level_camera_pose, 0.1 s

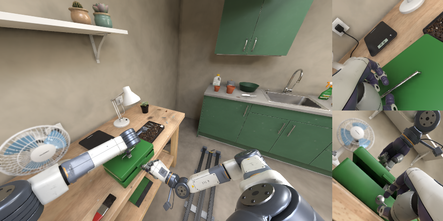R -115 598 377, -73 48 50, -47 -87 14, 9, tips 16 29 125, 16 61 125, 6 45 64, -10 42 57, -22 41 52. L -233 537 421, 0 100 1, 83 1 -56, 10, tips 17 -28 107, 19 -61 108, 7 -44 65, -10 -42 57, -22 -41 52. Base. Camera 635, 0 50 86, 100 0 0
R471649344427548550453413514009t500500500i500500500m500500500r500500500l500500500 L442634355500600501583501444010t500500500i500500500m500500500r500500500l500500500 B500500500

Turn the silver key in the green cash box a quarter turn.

R474644344427546550460411522028t498488500i499513500m500499506r500500503l501499504 L441626352504600507583500444029t499512500i497483499m500500506r500502504l501501504
